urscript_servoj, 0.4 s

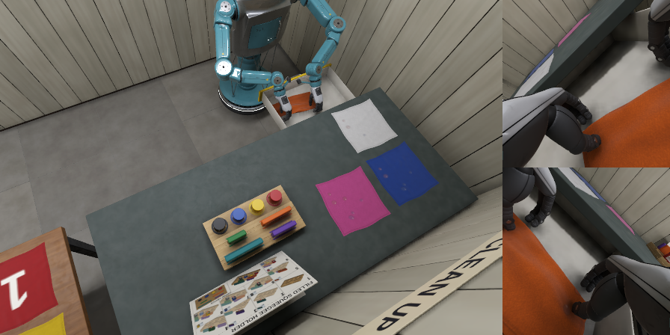R joints 78 29 -75 92 32 -73 65, 637 -122 707, 0 0 -100, 100 0 0, 32, tips 15 23 124, 21 70 125, 4 71 126. L joints 94 17 -97 77 43 -63 75, 669 60 707, 0 0 -100, -100 0 0, 32, tips 15 -23 124, 21 -70 126, 4 -70 125. Torso joints 144. Base. Camera 1341 -802 2016, -34 24 -91, 48 88 6
servoj([1.3613, 0.5145, -1.3150, 1.6126, 0.5622, -1.2673, 1.1318]) # right
rq_move(170) # right
set_thumb([0.015, 0.023, 0.124]) # right
set_index([0.021, 0.070, 0.125]) # right
set_middle([0.004, 0.071, 0.126]) # right
servoj([1.6417, 0.2927, -1.6940, 1.3435, 0.7562, -1.0972, 1.3165]) # left
rq_move(170) # left
set_thumb([0.015, -0.023, 0.124]) # left
set_index([0.021, -0.070, 0.126]) # left
set_middle([0.004, -0.070, 0.125]) # left
set_torso([0.144])
set_base([0.000, 0.000, 0.0000])

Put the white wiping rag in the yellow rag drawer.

servoj([1.3766, 0.5158, -1.3040, 1.6183, 0.5795, -1.2837, 1.1205]) # right
rq_move(140) # right
set_thumb([0.016, 0.016, 0.124]) # right
set_index([0.021, 0.078, 0.125]) # right
set_middle([0.004, 0.078, 0.126]) # right
servoj([1.6569, 0.2959, -1.6828, 1.3504, 0.7724, -1.1114, 1.3033]) # left
rq_move(139) # left
set_thumb([0.015, -0.015, 0.124]) # left
set_index([0.021, -0.078, 0.126]) # left
set_middle([0.004, -0.078, 0.125]) # left
